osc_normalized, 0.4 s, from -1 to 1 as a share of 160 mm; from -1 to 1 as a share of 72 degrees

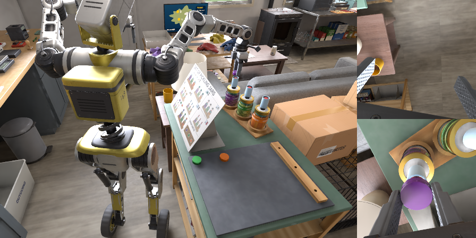R 451 -554 1019, 0 0 -100, -98 -21 0, 41. L 477 86 1156, 0 0 -100, 0 100 0, 110. Base. Camera -659 -343 1530, 78 8 -62, 11 -99 1

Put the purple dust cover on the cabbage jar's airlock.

[0.003, 0.000, -0.146, 0.000, 0.000, 0.000, 0.98, 0.000, 0.000, 0.000, 0.000, 0.000, 0.000, -1.00, 0.000, 0.000, 0.000]
